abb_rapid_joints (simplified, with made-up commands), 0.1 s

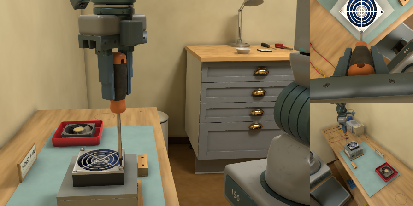R joints -1 -1 -8 113 0 68 -136, 429 -49 275, 0 0 -100, -78 -63 0, 32. Torso joints 462. Camera 504 438 408, -27 -91 -30, -96 28 0
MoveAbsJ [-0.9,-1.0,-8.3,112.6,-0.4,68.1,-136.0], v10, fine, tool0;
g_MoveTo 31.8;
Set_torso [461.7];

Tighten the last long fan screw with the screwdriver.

MoveAbsJ [-0.9,-0.7,-8.3,113.3,-0.3,67.1,-138.5], v50, fine, tool0;
g_MoveTo 22.5;
